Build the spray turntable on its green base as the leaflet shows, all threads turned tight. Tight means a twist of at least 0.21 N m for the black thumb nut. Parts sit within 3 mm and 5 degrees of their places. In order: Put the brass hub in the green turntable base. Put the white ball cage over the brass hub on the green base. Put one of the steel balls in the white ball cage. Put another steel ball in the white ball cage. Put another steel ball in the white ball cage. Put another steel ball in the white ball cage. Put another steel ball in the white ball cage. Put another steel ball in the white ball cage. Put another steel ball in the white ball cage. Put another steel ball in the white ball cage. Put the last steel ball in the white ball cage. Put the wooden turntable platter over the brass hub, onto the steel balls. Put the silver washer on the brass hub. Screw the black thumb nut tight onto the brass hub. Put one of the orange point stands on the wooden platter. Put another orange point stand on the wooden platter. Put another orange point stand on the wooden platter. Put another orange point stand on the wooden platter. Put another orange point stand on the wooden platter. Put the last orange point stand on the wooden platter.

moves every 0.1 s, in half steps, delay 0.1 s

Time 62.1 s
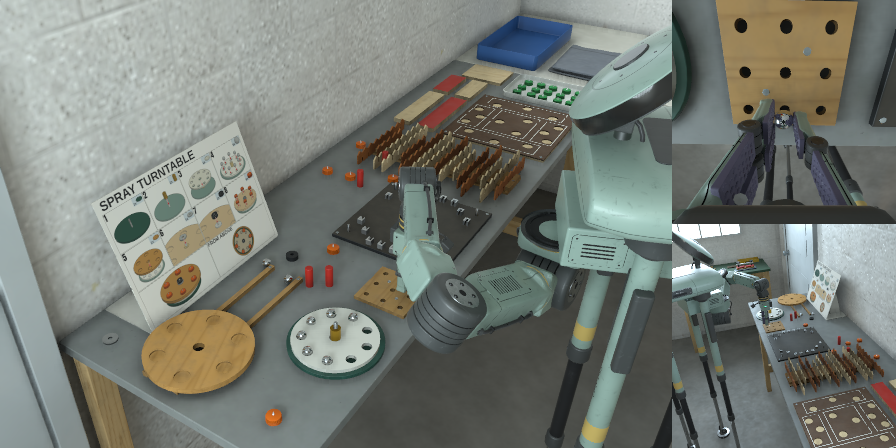C534 R536730542500600500552500585018e543674451

R455452431500492500500e551512454
R447478416498490500500e555522451
R441494411498490500500e553530453
R440500407498492500500e554526457
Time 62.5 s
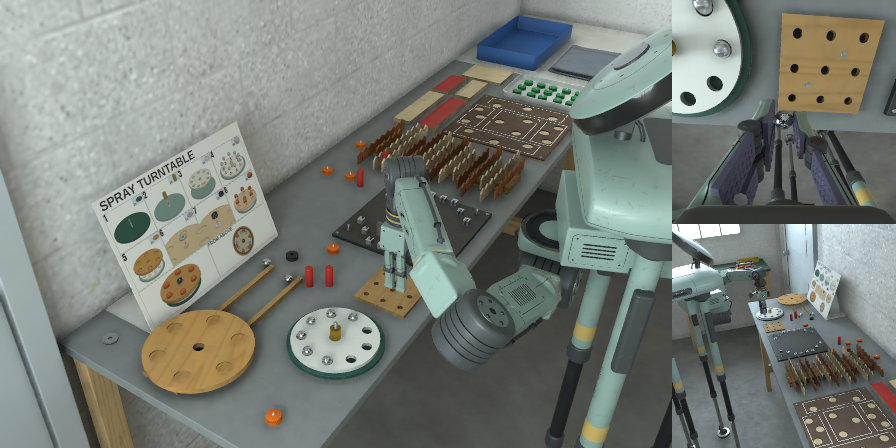C534 R526721527500600500547500588018e554679441

R440502407498492500500e563498466
R442502407500490502500e558494475
R442510407500490502500e543512478
R445522414498492502500e527524481
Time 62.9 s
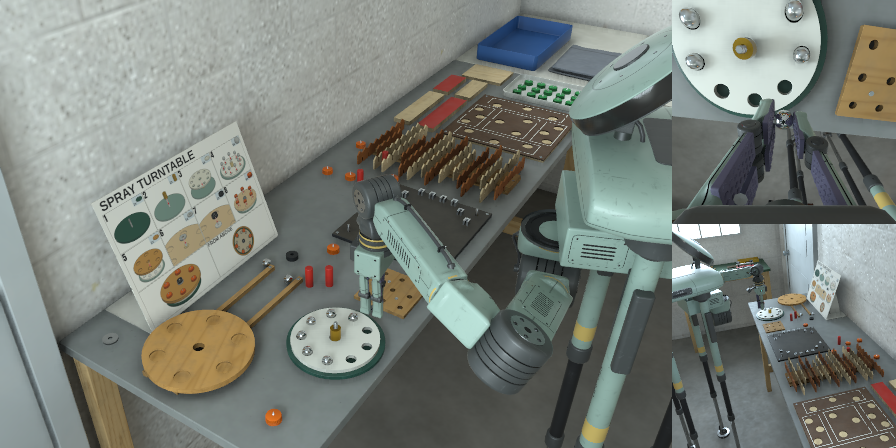C534 R514721507500600501541499591018e566681434

R457544432498492500500e518530484
R470560454
R485562478
R495552493
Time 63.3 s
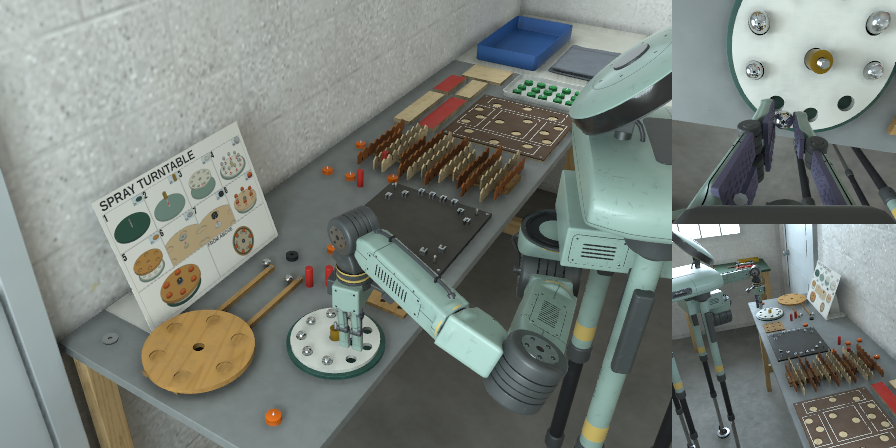C534 R505731494501600500537499593018e568688432

R500528500
R500510500
hold
hold
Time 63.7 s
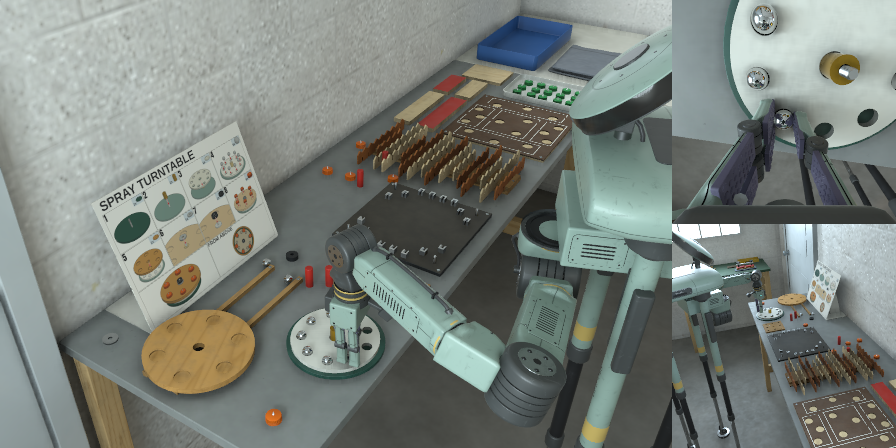C534 R505736494500600500537500593018e568690431

R500500500500500500510
hold
hold
hold
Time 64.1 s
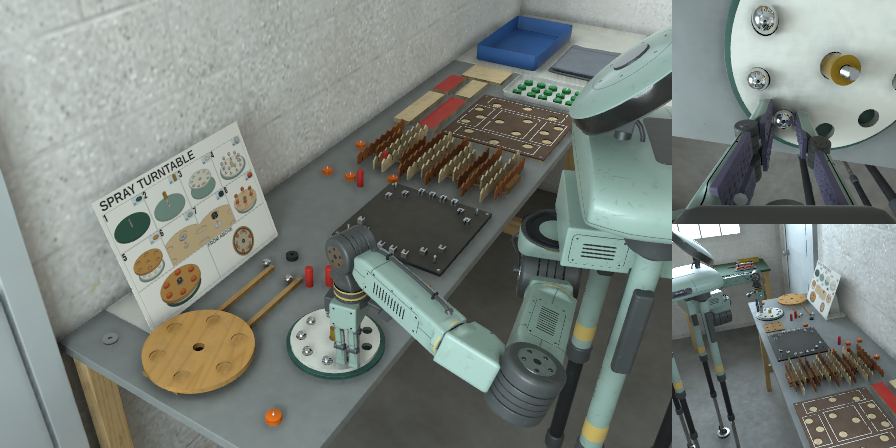C534 R505736494500600500537500593028e568690431

hold
hold
R500472502
R495444509500502500500e490466511
R477438535500510500500e462456525
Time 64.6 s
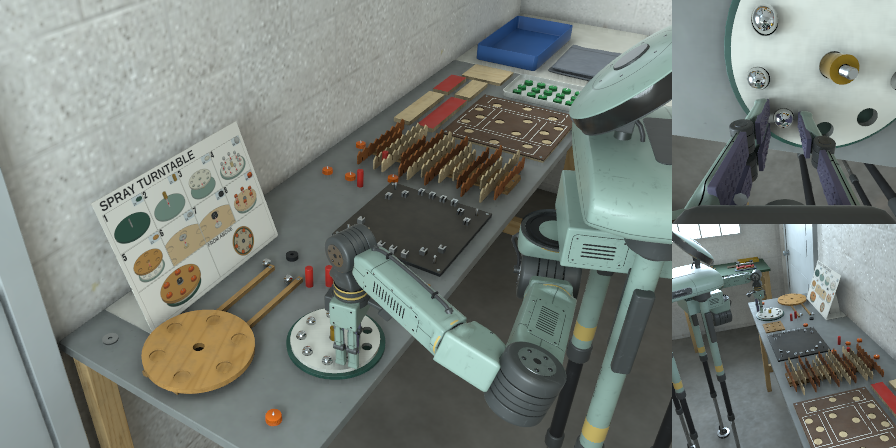C534 R505732494500600500537500593028e568687432

R459448563500520500500
R449470582500526500500
R443488591500530500500
R441498595500530502500
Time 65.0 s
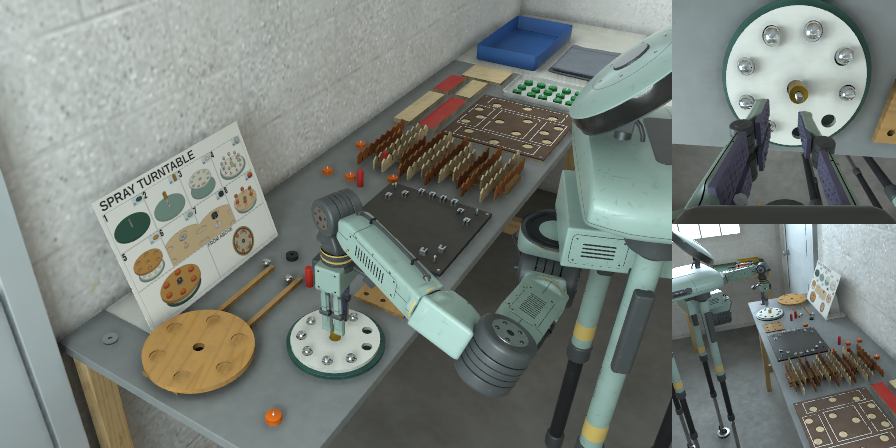C534 R496723508500600500551500586028e550682443

R441500595500530502500e416490571
R441502593500530502500e423492575
R441502593502530502500e427500577
R441502593502530500500e433502582
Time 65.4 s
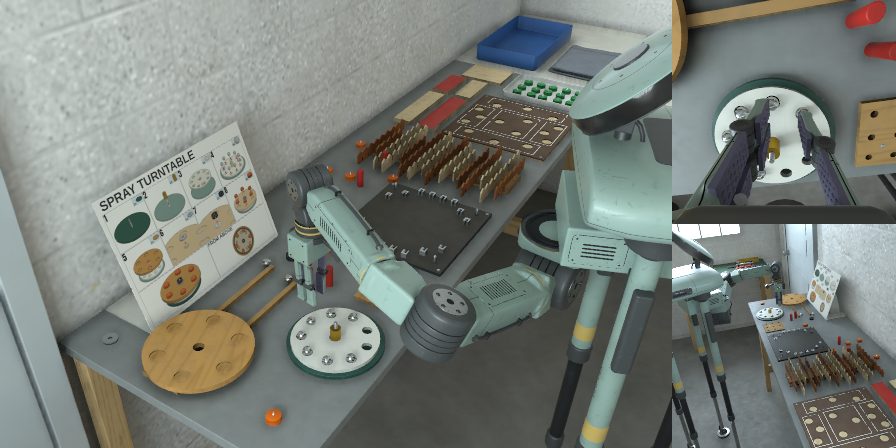C534 R483723529500600499569500572028e532680459

R441502595502530500500
R441502595500530502500
R441502593500530502500
R441504595502530502500e456504599
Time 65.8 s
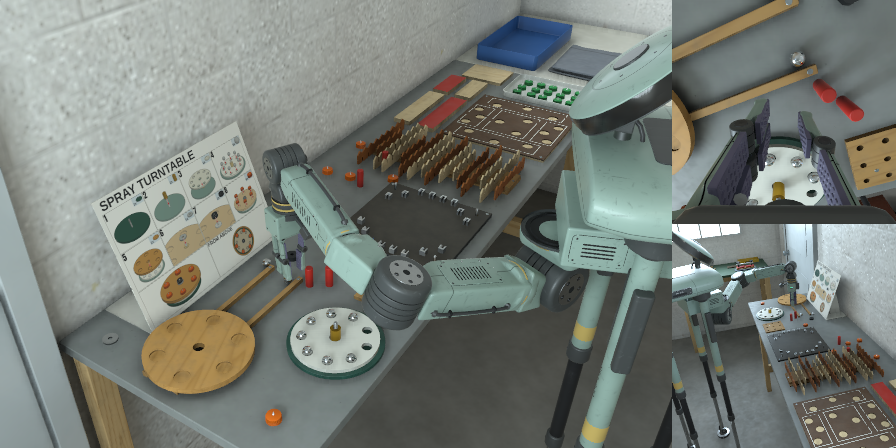C534 R470722549501600500584499554028e519681480

R441510591502530502500e464504600
R447526582499526504500e472514591
R455542569500522502500e478524578
R470552544502514502500e484526546
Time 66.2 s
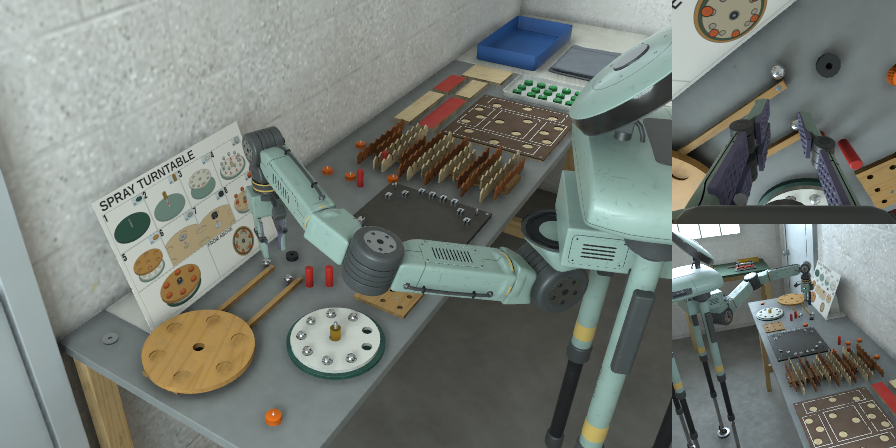C534 R458727570501600500594499534028e512684501

R485550518502506502500
R496530501
R498512500
hold
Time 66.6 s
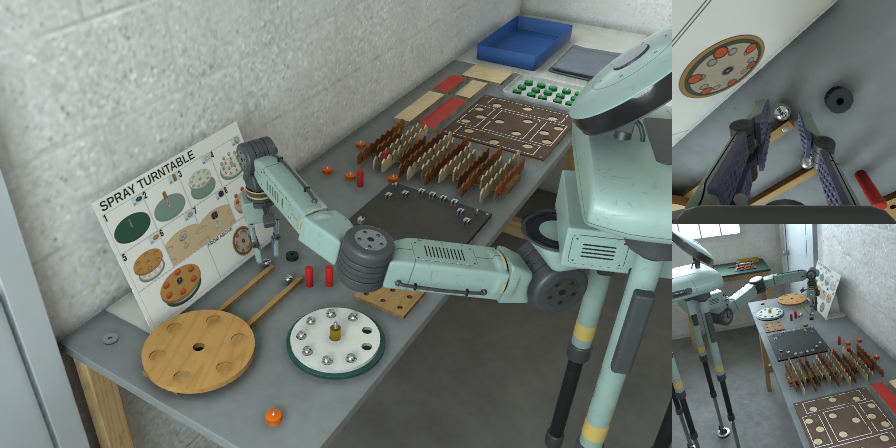C534 R456734573500600500595500532028e511687503

hold
hold
hold
R498512498
R498522498
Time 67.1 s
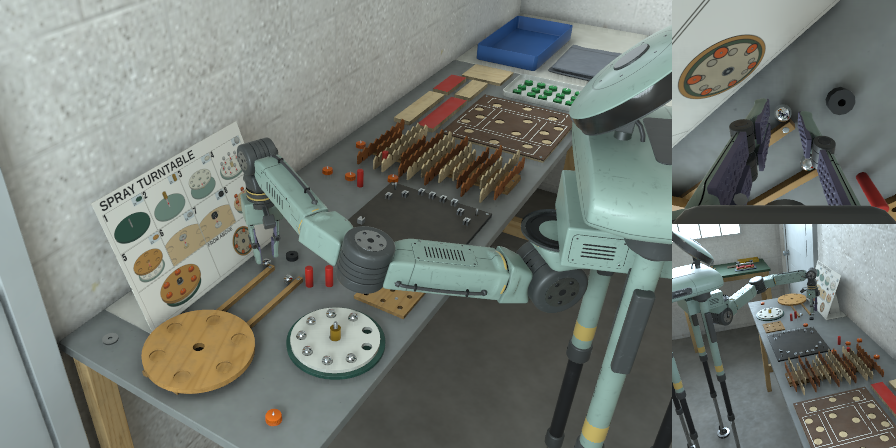C534 R456734573500600500595500532028e511688502

R500526498
R500518500
R500510500
hold
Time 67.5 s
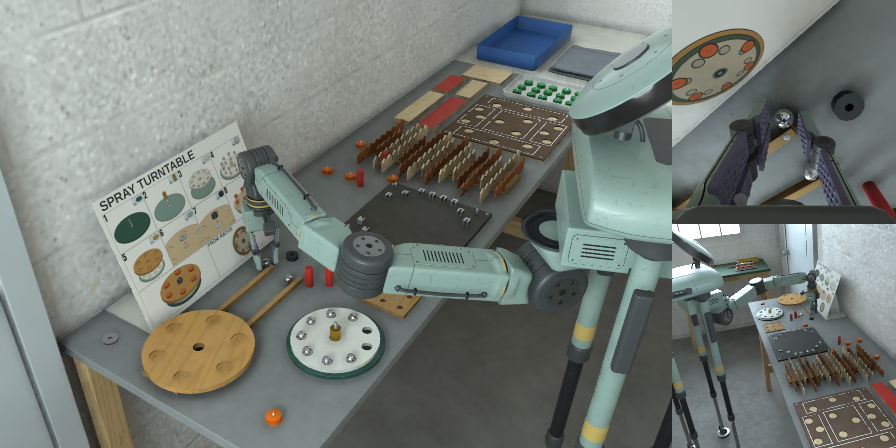C534 R456739572500600500595500532028e511690502

hold
R500500500500500500472
hold
hold
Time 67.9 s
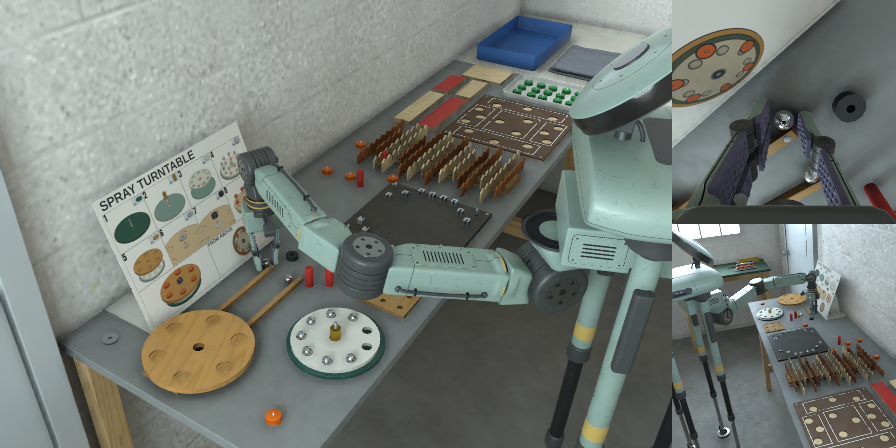C534 R456739572500600500595500532024e511690502

hold
hold
hold
hold
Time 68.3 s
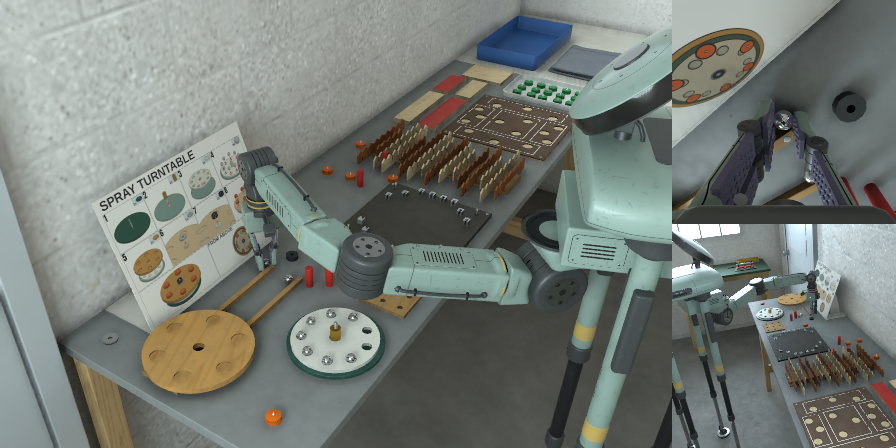C534 R456739572500600500595500532018e511690502

hold
R500472500
R502444498
R516422484e512456487
R535422464e517454460
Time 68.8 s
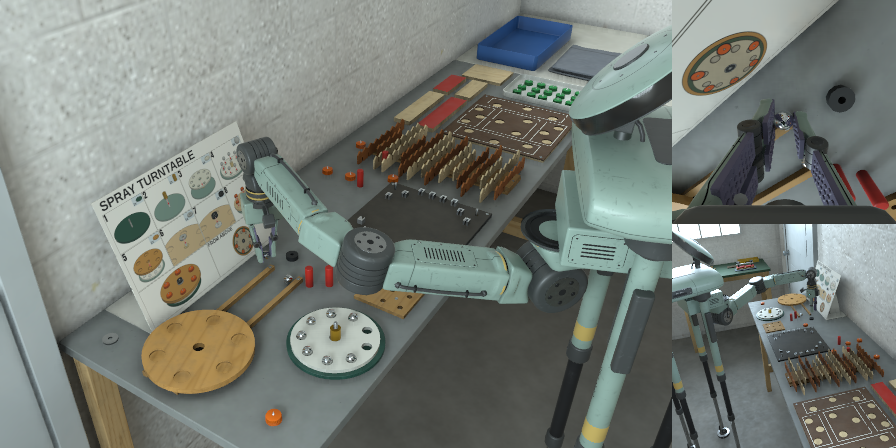C534 R457729571500600500595500532018e512685501

R554444443e524466429
R568474430
R575492421
R577498424
